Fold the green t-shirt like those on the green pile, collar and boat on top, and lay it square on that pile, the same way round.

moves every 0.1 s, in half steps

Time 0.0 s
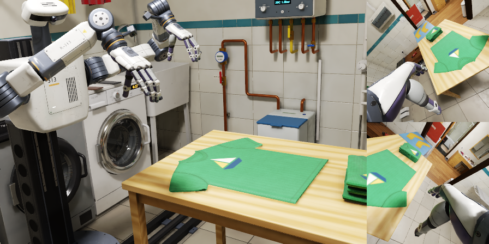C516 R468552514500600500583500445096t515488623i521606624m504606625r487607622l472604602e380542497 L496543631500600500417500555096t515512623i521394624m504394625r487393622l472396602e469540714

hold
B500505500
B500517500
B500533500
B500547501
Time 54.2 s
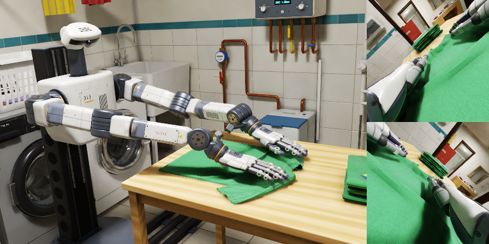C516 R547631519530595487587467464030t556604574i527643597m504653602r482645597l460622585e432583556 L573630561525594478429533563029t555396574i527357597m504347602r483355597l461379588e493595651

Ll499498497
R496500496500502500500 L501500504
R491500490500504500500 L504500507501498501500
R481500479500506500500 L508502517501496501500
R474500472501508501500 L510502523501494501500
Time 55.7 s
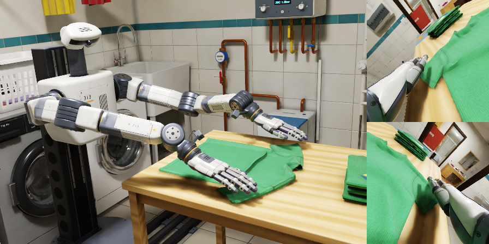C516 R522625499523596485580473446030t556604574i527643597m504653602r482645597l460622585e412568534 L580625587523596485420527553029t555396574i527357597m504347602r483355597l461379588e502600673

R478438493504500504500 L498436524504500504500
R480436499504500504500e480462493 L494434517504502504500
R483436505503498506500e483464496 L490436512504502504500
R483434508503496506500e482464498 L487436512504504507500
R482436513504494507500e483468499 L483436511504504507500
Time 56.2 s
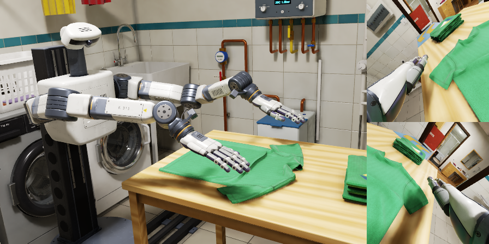C516 R516608500518598488582478447030t556604574i527643597m504653602r482645597l460622585e406560533 L578608592518598488420521555029t555396574i527357597m504347602r483355597l461379588e504592676

R481436512504494507500e483468499 L481436512505506506500
R481436512503496506500e486470499 L481436512504506504500
R481436512504496504500e486472499 L481436512504504504500
R482438516505494506500e489474502 L481438512505504506500
R482438516504494507500 L480436513505504506500
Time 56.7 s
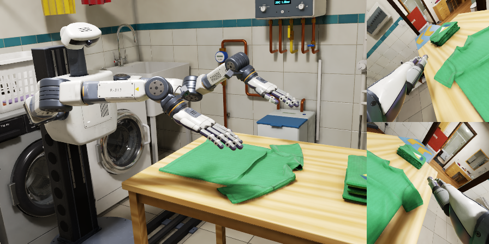C516 R511592503514599492586484451030t556604574i527643597m504653602r482645597l460622585e402552533 L573592595513599491421515560029t555396574i527357597m504347602r483355597l461379588e505583676

R482438516503496506500 L480438513504506507500
R481438518503496506500 L478438512503506506500
R482438519503496506500 L478438512504504504500
R482440519504496507500 L475440512504504504500
R482440522504494507500 L475438512505504506500
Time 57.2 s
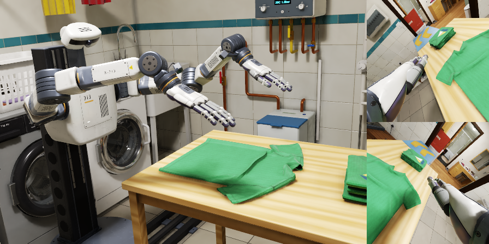C516 R507578507509599495588489453030t556604574i527643597m504653602r482645597l460622585e400546534 L567578598509599494423511563029t555396574i527357597m504347602r483355597l461379588e505574675

R481440523504494504500e495468513 L474440513505506506500
R483444523504496504500 L475444512
R485450519501498504500 L480452510501504504500
R491464517501498504500 L485464508501502504500
R494476511 L490476504503502503500
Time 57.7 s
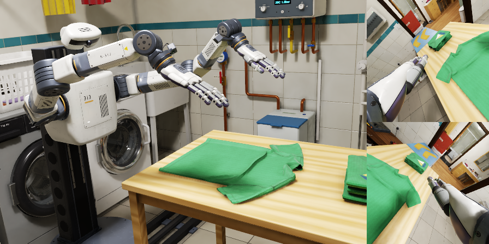C516 R503564513505600497590494456030t556604574i527643597m504653602r482645597l460622585e399540537 L561565601504600496425506566029t555396574i527357597m504347602r483355597l461379588e504566674

R497488506501498501500 L493486501l500501501
Ll499498497
hold
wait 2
Lt501500500
Lt511508505i499505506m500502503
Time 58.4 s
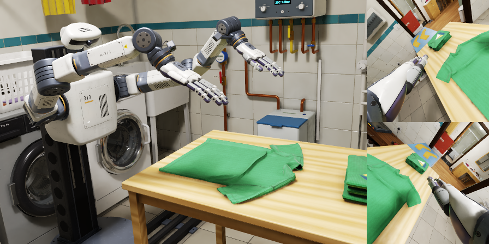C516 R503563513505600498590495457030t556604574i527643597m504653602r482645597l460622585e400539538 L561563601504600497425505566029t556396574i527357597m504347602r483355597l460379588e503565673

Lt523532520i497512513m500513511r501506506l500498497
Lt513562538i496527522m500526518r502515513l503503504
Lt479584544i496527519m500535517r503523517l507507507
Lt441584529m500527511r504528517l510514512
Lt451554511i498513506m500519505
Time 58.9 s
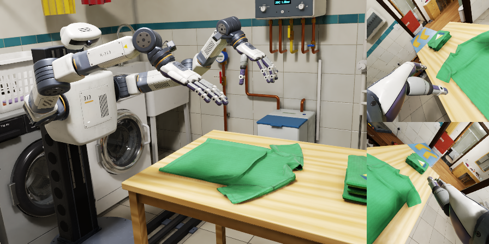C516 R503563513505600498590495457030t556604574i527643597m504653602r482645597l460622585e400539538 L561563601504600497425505566094t536496626i522388622m504386624r487384619l469390598e503565673

Lt469528498m500510502r501514505
Lt488510497l502504503
hold
Rt510492504i499496505m500498502
Rt522468520i497485515m500489510r501494506l500499502 Lt499500500
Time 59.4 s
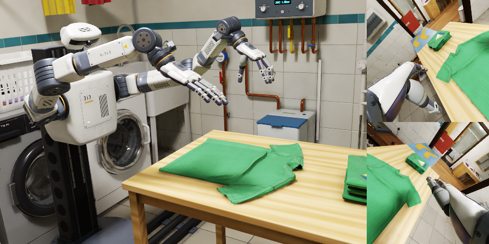C516 R503563513505600498590495457032t562599577i526641600m504652604r482645598l460623585e400539538 L561563601504600497425505566096t516512623i521394624m504393625r487394621l472396602e503565673

Rt513438538i496476520m500475518r503485514l503496505 Lt499500500
Rt479416544i496470520m500463518r504473519l507490511
Rt441416529m500467512r504473516l509488512
Rt451446511i498487507m500480505r502484508l508487511
Rt469473498r501488504
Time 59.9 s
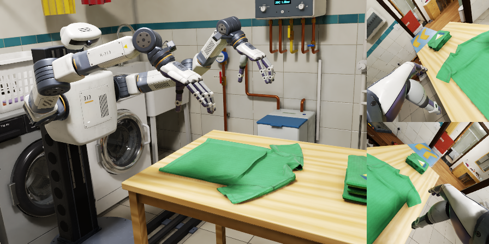C516 R503563513505600498590495457096t524494625i521608623m504608625r487613620l471607600e400539538 L561563601504600497425505566096t515512623i521394624m504393625r487394621l472396602e503565673

Rt488490497r500493502
R499500501t493506500i500495501m500493500r500490501l501495503 L499502501t500490501i500505501m500506500r500507500l500504502
R497504508t497516501i500488501m500487500r500486501l501490505 L490506501t500483501i500512501m500512500r500513500l500509505
R492510518t499515501m500488500r500487500l500489505 L480510499t500485501i500514501m500512500r500513500
R487520531501500501500t500511500i500492499m500488500r500488500l500489503 L466518498501500501500t500487500i500512500m500512500r500513500l500506503
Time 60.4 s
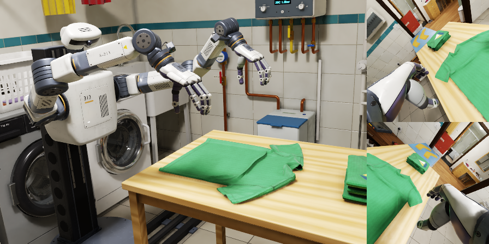C516 R502564515505600498590494457076t515503625i521593626m504596625r487595622l472593608e398539537 L559564601504600497425505566077t515497624i521406626m504404625r487406621l472404606e504567674

R484526539t500511500i500492499m500488500r500488500l500488501 L456526497t500487500i500511500m500512500r500513500l500508503
R482534549501498501500t500511500i500490500m500488500r500488500l500488500 L445536493500502503500t500487500i500511500m500512500r500513500l500509502
R479542554501498501500t500511500i500489500m500488500r500488500l500489500 L441542495500502503500t500488500i500511500m500512500r500512500l500511501e509542524
R479548554501498504500t500509500i500488500m500488500r500488500l500495500e474496489 L439546496503502503500i500512500m500512500r500506500l500512500e507538526
R479550551t500498500i500496500m500499500r500496500l500501500e479496492 L439548496503502503500t500499500i500505500m500505500r500505500l500511500
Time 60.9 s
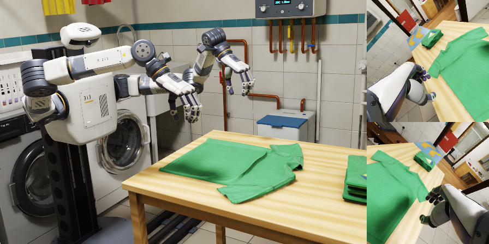C516 R497574528503600498591497458041t515520625i521576626m504575625r487574622l472575609e391539533 L544574600503600498426503567038t515479624i521426626m504425625r487424621l472421609e506576680

R479552551503498503500t500508498i500495499m500497499r500496500l500499500e482498492 L441554495t500498500i500504500m500505500r500504500l500505500
R482556549t500503500i500495500m500496500l500498500 L446556495500502503500t500497500i500503500m500501500l500503500
R482558546501498501500t501511498i500493499m500496499 L449558495503502503500t501486497i500509498m500504499
R485562543500498503500t500499500i501498500m500497500 L452560495503502503500t500496499i500503499m500502499
R485564540501498504500t500509498i500495499m500497499 L455564495503502503500t500503500i500498500m500501500
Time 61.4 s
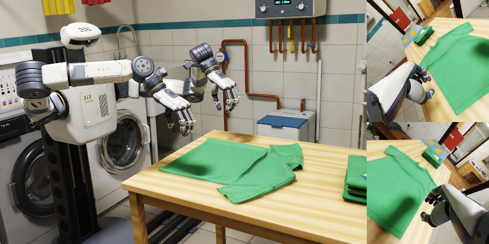C516 R492589540501600499591498459031t516525623i521570625m504572625r487572622l472574609e388540531 L531589599501600499427501568026t516472623i521432624m504429624r487428621l472426609e506587684

R486568538t499496501i500501501m500499501 L461568495
R487568533501498501500e502510496 L466570496500502503500
R489572529 L469572496
R492572527i500501500 L473572497
R493574522 L478572496
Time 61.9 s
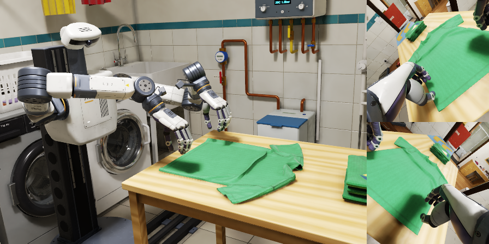C516 R490607548500600500592500460034t515523624i521571626m504571626r487572622l472574609e389544530 L523607598500600499428500569033t515477624i521429625m504428625r487428621l472426609e505598687

R495564515 L483564496
R497554511e511514498 L487554498
R497538508 L494538500
R498524504 L496526501
R499512501
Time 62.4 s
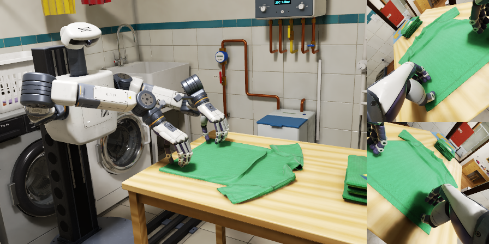C516 R489617550500600500592500460034t515522624i521571626m504571626r487572622l472574609e391547529 L520617597500600499428500569033t515477624i521429625m504428625r487428621l472426609e503605690

L499504499
hold
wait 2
R500502500 L500502500
R501506499 L500508500503500500500
R501510499 L501512501
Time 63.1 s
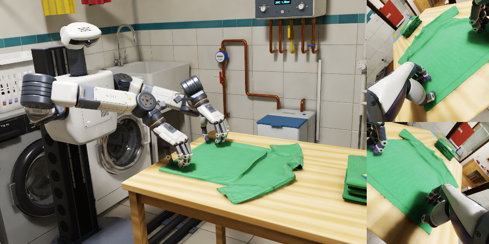C516 R489618550500600500592500460034t515522624i521571626m504571626r487572622l472574609e391548529 L520618597500600500428500569033t515477624i521429625m504428625r487428621l472426609e503605690

R501512499501500501500 L503514500
R500512500 L501512501
L500508500
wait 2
Rt501500500
R499504501 L499504501i501499501
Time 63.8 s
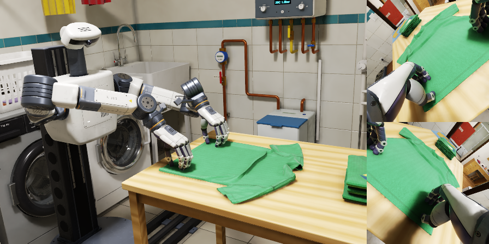C516 R489620550500600500592500460034t515522624i521571626m504571625r487572622l472574609e392549529 L520620597500600500428500569033t515477624i521429625m504429625r487428621l472426609e503606690

R496504504 L496504504m500500501
R490504507m499501500 L491504505t500501501
R487504509i501500500 L487504506
R484504509 L484506509m500501500
R483504511t500499500 L481506512
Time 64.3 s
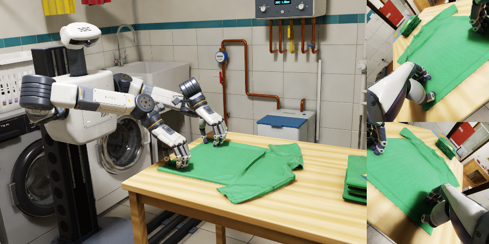C516 R487620552500600500592500460034t515523624i521572626m503572625r487572622l472574609e391549528 L518620599500600500427500569034t515477625i521428626m504428626r487428621l472426609e503607691

R483504511 L480504513
R481504512i500499499 L481504512i500501500m500502500
R481504512 L481506512500500500500i500501499
R481504512m501499500 L481506512
R481504512499500501500 L481504512t499501499m499501499
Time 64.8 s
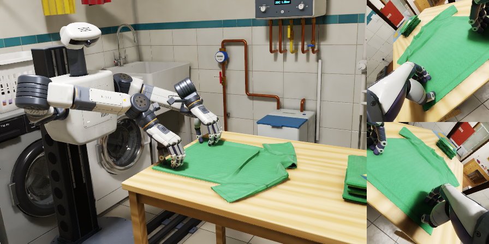C516 R482620554500600500592500460034t515523624i521571625m504572625r487572622l472574609e388548527 L514620602501600500427501569032t515477625i521429625m504429626r487428621l472426609e502608694

R481504512t500498501 L481504512i499500500
R484504509i499499501 L483504511
R485504508 L485504511t500502500
R490504507i500500501 L490504507m501500500
R493504504t500498500 Li500499500r500502500l500503500
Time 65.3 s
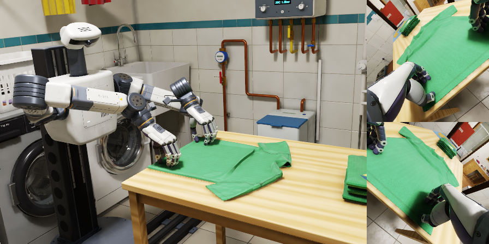C516 R479620557500600499592500460033t515523625i521571626m504571625r487572622l472574609e386548527 L510620604501600500427501569033t514478624i520429625m503429625r487428621l472426609e502609695

L497504503t501496500i500502500r500505500l500506500
Rt500498500 Lt501491499i500504499m500502500
Ri500500499m499500500 Lt501488498i500506499m500503499r500503500
Lt501492499m500503500r500502500l500502500
Lt500499500r500503500
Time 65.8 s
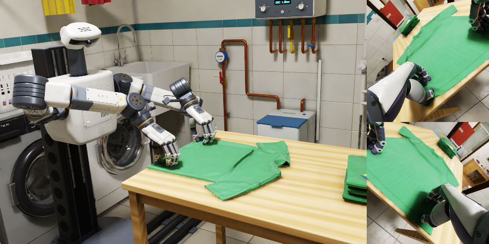C516 R478620557500600500592500460034t515522625i521571625m504571625r487572622l472574609e386548527 L510620605501600500427501569020t516467622i520433624m504432624r487434621l472432609e502609696

Rt500498500 Lt500503501r500503500l501503500
Li501501501m500501501r500503500
Lt500503501i501500501
Ll500501500
Ri500500501m501500500 Lm500501500r500502500l500502500
hold
Lm500501500
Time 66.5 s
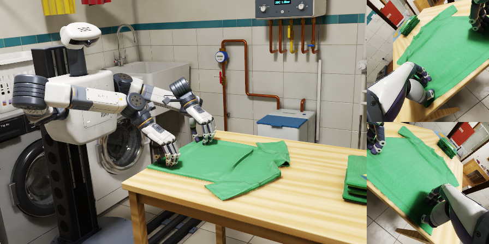C516 R478620557500600500592500460034t515522624i521571626m504571625r487572622l472574609e386548527 L510620605501600500427501569022t515471624i521434625m504433625r487439621l473437609e502609696

Rt500499500i500501500 L500494500t500502500i500499500m499500500r500498500l500498500
L500482500500500500500t500505501i500496500m500497500r500493500l500493500
Rm500501500 L503462497499500499500t500507501i500494500m500495500r500490500l500490500
L506448495496500496500m500495500r500491500l500491500
L521448478493498493500m500497500
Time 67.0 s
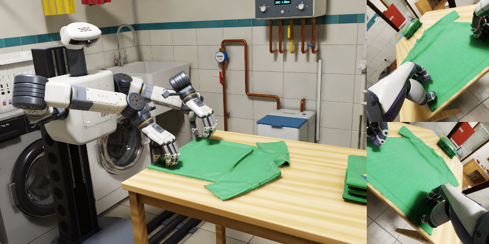C516 R478620557500600500592500460034t515522624i521571625m504571625r487572622l472574609e386548527 L511612604503600498427503569034t515478625i521428625m504428625r487428621l473426609e503606694

L537458461491494490500
R500504500m499500501 L552470447489494488500t500501500
L556482443491494490500
L556488440492496491500
L557492437492496491500
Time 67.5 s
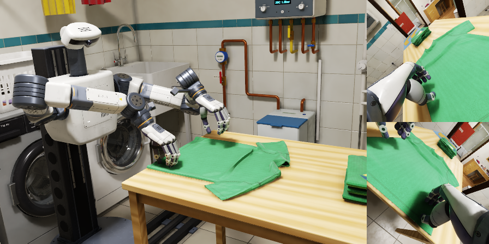C516 R478620557500600499592500460034t515522624i521571625m504571626r487572622l472574609e386548527 L524606590511599491425514565036t515478625i521428625m504428625r487427621l473425609e504602685

L558494439492496491500
Rm500501500 L558496439492494491500
Rt500500501 L557498437492494491500e495484456
L555500436491494490500
L555504436493494490500
